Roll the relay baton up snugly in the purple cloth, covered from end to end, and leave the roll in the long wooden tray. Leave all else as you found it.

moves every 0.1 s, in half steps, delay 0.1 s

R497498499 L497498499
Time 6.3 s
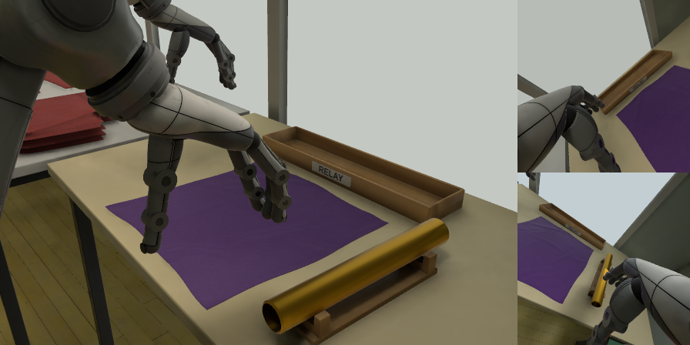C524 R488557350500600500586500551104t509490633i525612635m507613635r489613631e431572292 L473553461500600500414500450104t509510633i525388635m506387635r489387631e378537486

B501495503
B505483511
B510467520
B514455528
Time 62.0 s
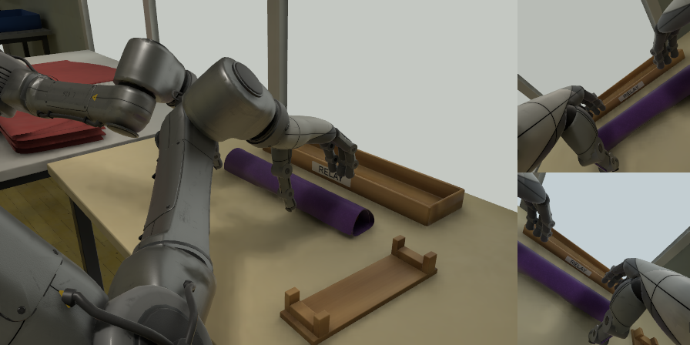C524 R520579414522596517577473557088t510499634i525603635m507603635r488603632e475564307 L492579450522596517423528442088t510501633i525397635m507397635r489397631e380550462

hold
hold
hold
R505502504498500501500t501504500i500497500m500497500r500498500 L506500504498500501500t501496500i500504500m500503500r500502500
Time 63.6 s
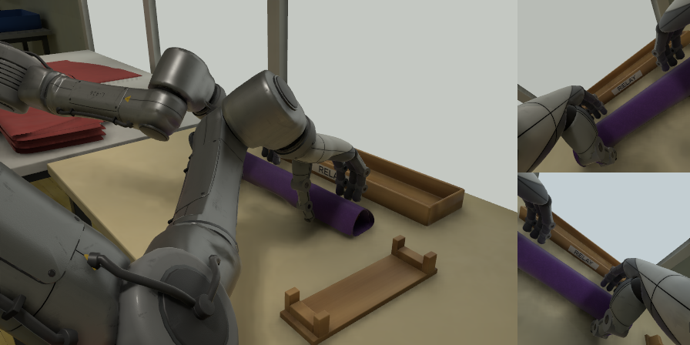C524 R526590418512599509579485560066t512510634i525592635m507592635r488592632e479561314 L498590455512599509421515440065t512490633i525409635m507408635r489407631e386548460

hold
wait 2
Rt501504500i500496500m500496500r500497500 Lt501496500i500504500m500503500r500503500
Rt501508500i500493500m500493500r500493500 Lt501492500i500508500m500507500r500507500
Rt502510500i500490500m500490500r500490500 Lt502489500i500510500m500510500r500510500
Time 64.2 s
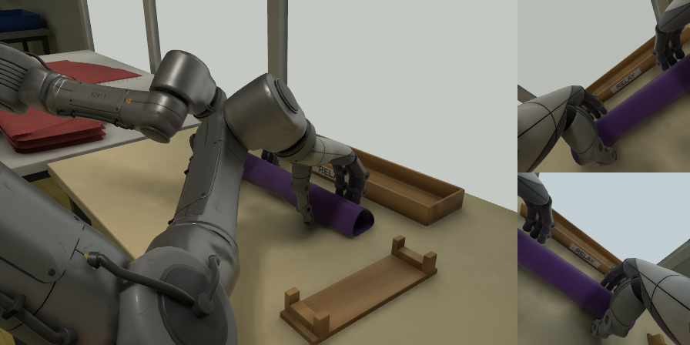C524 R526591419511599509579486560064t512511634i525591635m507591635r488592632e479561314 L498591455511599509421514440064t512489633i525410635m506409635r489408631e386548460

Rt502511500i500489500m500490500r500489500 Lt502489501i500511500m500511500r500511500
Rt500501500i500499500m500499500r500494500 Li500505500m500505500r500505500
Rt500505500i500497500m500499500r500495500 Lt500498500i500504500m500505500r500505500
Rt500507499i499496499m500498499r500496500 Lt500501500i500501500m500501500r500504500
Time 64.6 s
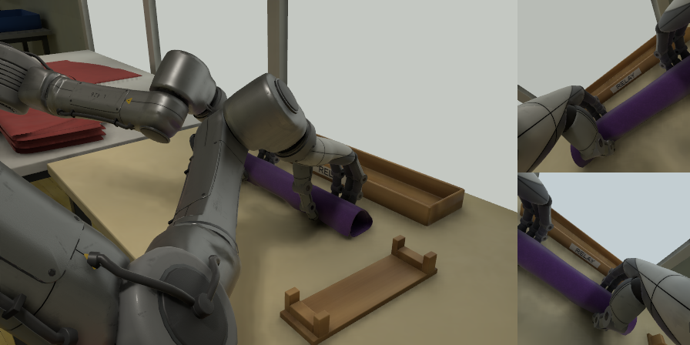C524 R526591419511599509579486560042t514522634i525580635m507581635r489580632e479561314 L498591455511599509421514440040t514477634i525421635m506420635r489420632e386548460

Rt500508499 Lt500496499i500503500m500502500r500507500
Rt500507499i500496500m500497500r500496499 Lt501491498i499505499m500502499
Rt500507499m500498500 Lt501491498
R499490498t500507499i500496500m500498500 L499490498t501491498m500502499r500503499
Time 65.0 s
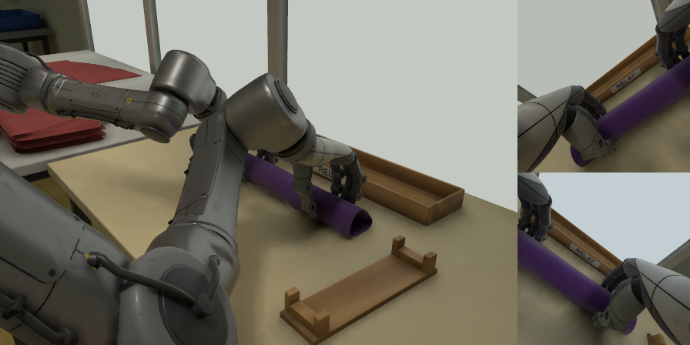C524 R526591419511599509579486560039t514523634i524578635m507579635r489578632e479561314 L498591455511599509421514440039t514478634i525423635m506422635r489423632e386548460

R499476498t500508499i500495499m500497500r500495500 L499476498t501491499m500502500r500503499
R498460501t501509499 L497460499t501491499
R498450501t501509498 L497450499t501490499r500502499e509478513
R504448503t501510498r500495499 L505448504t501490499i500504500e516474514
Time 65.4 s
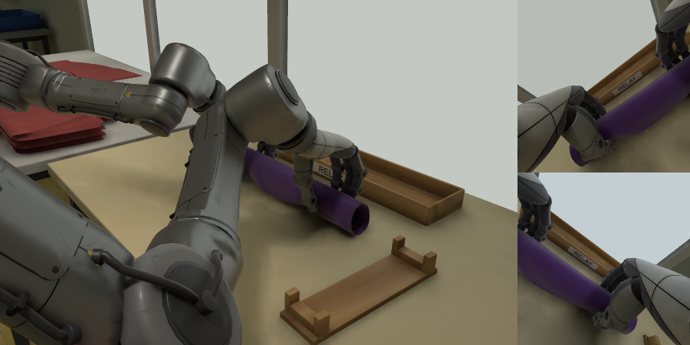C524 R526587419511599509579486560039t514522634i525577635m507577635r488577632e480560315 L498587455511599509421514440039t514478634i524423635m506423635r489424632e387547461

R513452509t501510498m500498499r500496499 L514452511t501490499e522474511
R531466520t501510498 L531464520501500497500t501490498i500505499r500502500e529478503
R547480535501500497500t501510498 L546482533t501489498i500506499m500503499e537476497
R557492541503500496500t501510499 L557494541503498496500t501490498e543476492
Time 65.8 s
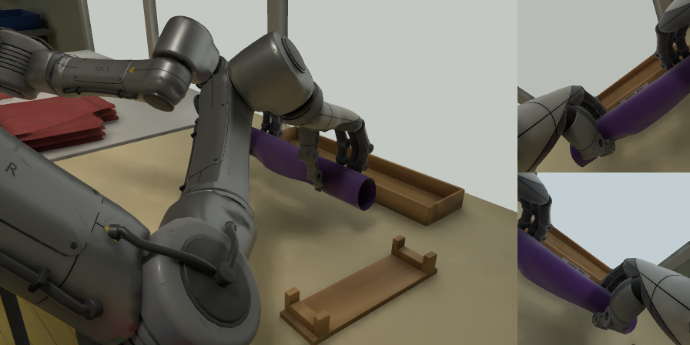C524 R529578421511599509579486560039t514522634i525577635m507577635r488577632e483556318 L501578457512599509421515440039t514478634i525423636m506423635r489423631e390542463

R558498543504500495500t501510499 L558498543t501490498
R558498543504500495500t501511499 L558496543503500496500t501489498
R558496543504500495500t501511499e517464547 L558496543504500494500t501489499
R558496543504500495500t501511499 L558496543t501489499
